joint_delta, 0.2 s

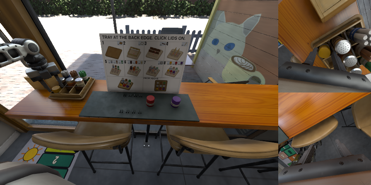R joints 127 71 -117 93 -78 98 20, 422 -416 184, 0 0 -100, 0 -100 0, 70. L joints 83 83 -85 73 90 -88 51, 388 582 60, 0 0 -100, 87 -50 0, 48. Torso joints 483. Base. Head 17 43. Camera 119 24 412, 70 22 -68, 29 -96 0

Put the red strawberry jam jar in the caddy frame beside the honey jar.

L510501508501496482501505 B500500500 E499500
